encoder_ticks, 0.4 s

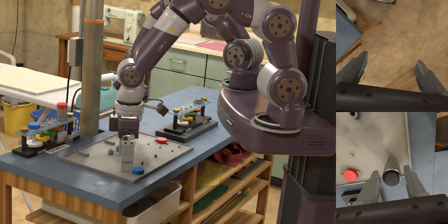R joints 42 40 32 79 0 29 86, 375 -470 85, -1 1 -100, 79 -61 -1, 48. L joints 1 16 42 86 0 36 -1, 445 193 180, 0 0 -100, 0 100 0, 94. Torso joints 821. Base. Camera 551 1513 712, -15 -95 -29, -99 13 8
2523,2505,2414,2950,2047,2378,3024,48,2057,2229,2524,3030,2048,2457,2039,94,821,0,0,2048

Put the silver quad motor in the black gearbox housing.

2523,2526,2420,2938,2047,2359,3024,48,2057,2229,2524,3030,2048,2457,2039,94,821,0,0,2048
